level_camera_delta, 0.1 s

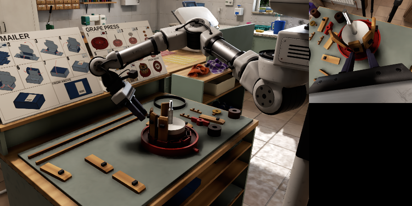R -37 410 903, 66 75 -6, -11 1 -99, 36. Base. Camera 1412, 1 37 93, 100 -2 0

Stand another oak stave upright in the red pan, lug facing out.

R481497472504511524507
